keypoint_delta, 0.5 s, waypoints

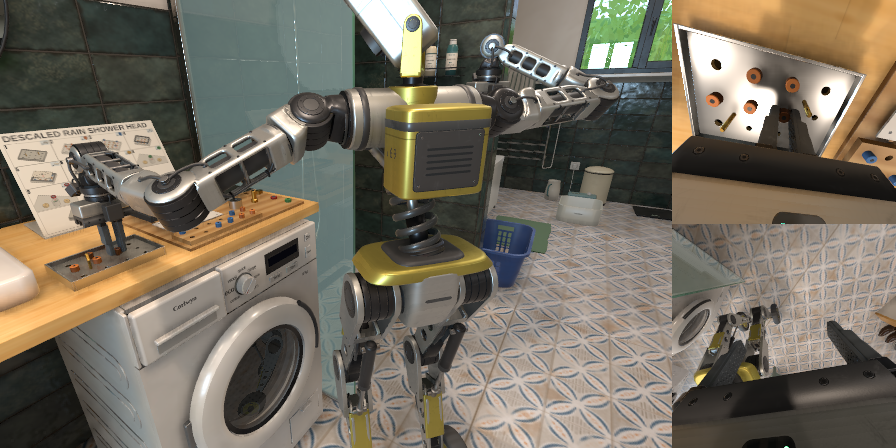R 428 126 1073, 0 100 0, 97 0 25, 110. L -514 341 735, 0 100 0, 56 0 83, 14. Base. Camera 1257, -1 37 93, 100 2 0

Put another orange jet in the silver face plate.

R500500500 L500506500507499511493499489 B500500500
